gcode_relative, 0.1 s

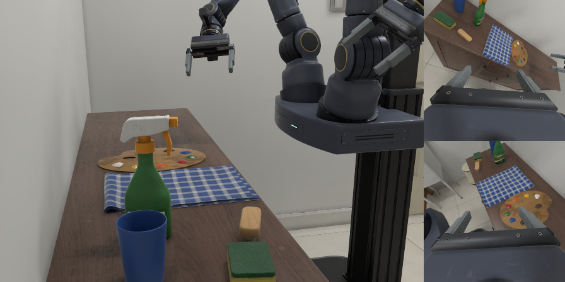R 412 -5 239, 21 75 -63, 94 -33 -9, 110. L 169 393 307, 75 -15 -64, 15 -91 39, 104. Camera 673 1251 390, -20 -94 -27, -98 21 -1

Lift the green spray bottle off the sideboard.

T2 G91 G1 X17.8 Y6.4 Z-10.7 A1.2 B-1.7 C-0.4 S90.0
